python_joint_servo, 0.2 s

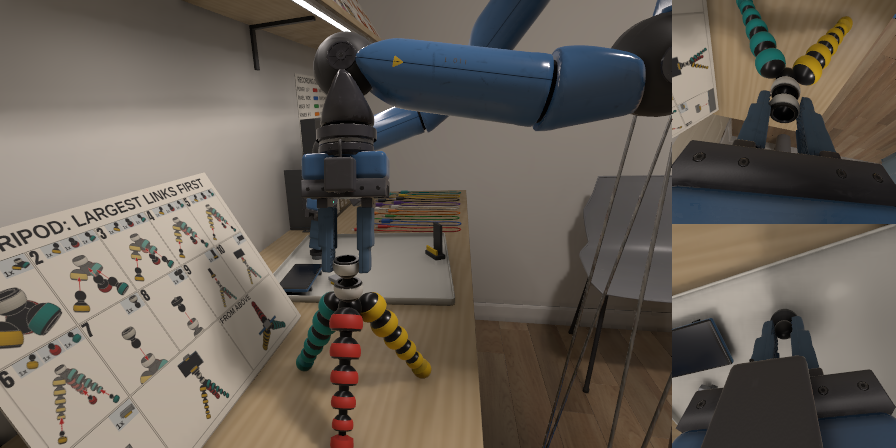R joints 16 30 42 -1 -60 5, 609 -369 864, 21 -7 -98, -35 -94 0, 19. L joints -15 22 80 -15 -101 87, 566 146 1000, 8 25 -97, -97 25 -2, 31. Torso joints 845. Base. Camera 589 593 1167, -3 -96 -26, -100 5 -8
right.servo_j([0.274, 0.522, 0.739, -0.017, -1.043, 0.086])
right.gripper.move(0.019)
left.servo_j([-0.258, 0.378, 1.399, -0.267, -1.755, 1.521])
left.gripper.move(0.031)
torso.move(0.845)
base.move(0.000, 0.000, 0.000)

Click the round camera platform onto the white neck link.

right.servo_j([0.274, 0.530, 0.719, -0.018, -1.033, 0.087])
right.gripper.move(0.000)
left.servo_j([-0.254, 0.381, 1.393, -0.257, -1.764, 1.517])
left.gripper.move(0.047)
